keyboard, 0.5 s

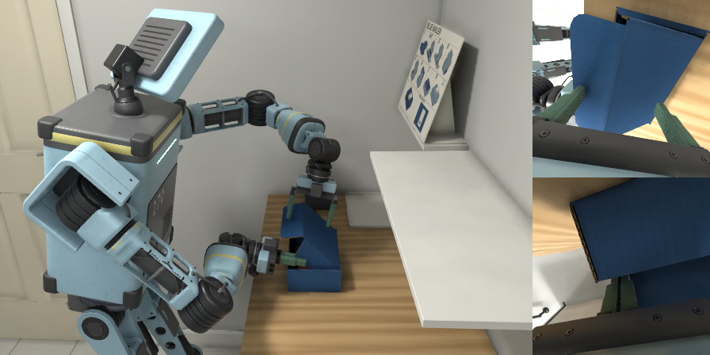R 70 771 1150, 98 18 -12, 13 -4 99, 2. L 97 694 1257, -23 95 -20, 97 22 -9, 107. Base. Camera 865, -2 41 91, 100 4 0

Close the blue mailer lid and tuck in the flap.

R> x2 L> d15 f35 s1 j4 x8
